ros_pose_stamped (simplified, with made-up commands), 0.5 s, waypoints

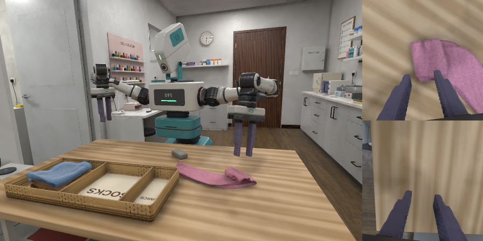R 400 -250 943, 0 0 -100, 100 5 0, 39. L 477 484 872, 21 -3 -98, 70 -69 17, 41. Base. Camera 1221 607 1137, -88 -43 -19, -44 90 -3
right_pose: {position: {x: 0.3996, y: -0.2502, z: 0.9432}, orientation: {x: 0.688, y: 0.726, z: 0.000, w: 0.001}}
right_gripper: {position: 0.0394}
left_pose: {position: {x: 0.4770, y: 0.4840, z: 0.8719}, orientation: {x: 0.914, y: 0.391, z: 0.092, w: 0.054}}
left_gripper: {position: 0.0414}
base: {forward: 0.0000, left: 0.0000, turn_left: 0.000}

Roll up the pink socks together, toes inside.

right_pose: {position: {x: 0.4000, y: -0.2500, z: 0.9432}, orientation: {x: 0.688, y: 0.726, z: -0.001, w: 0.001}}
left_pose: {position: {x: 0.4991, y: 0.5004, z: 0.8165}, orientation: {x: 0.911, y: 0.385, z: 0.057, w: 0.136}}
left_gripper: {position: 0.0444}
